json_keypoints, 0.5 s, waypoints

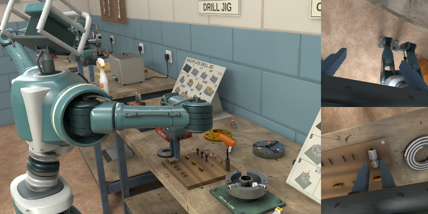R 414 -124 50, 0 0 -100, 18 98 0, 22. L 269 318 312, 0 0 -100, 0 -100 0, 110. Base. Camera -267 -1118 628, 51 80 -31, 83 -55 -7
{"right": {"points": [414.1, -123.6, 170.4, 410.1, -144.6, 50.5, 417.5, -103.6, 50.3]}, "left": {"points": [269.1, 318.2, 431.6, 269.4, 253.0, 311.7, 269.1, 383.0, 311.5]}, "base": [0.0, 0.0, 0.000]}

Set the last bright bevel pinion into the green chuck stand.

{"right": {"points": [414.3, -123.7, 150.9, 411.0, -149.0, 30.8, 420.2, -98.1, 30.9]}, "base": [-0.2, -0.2, 0.000]}
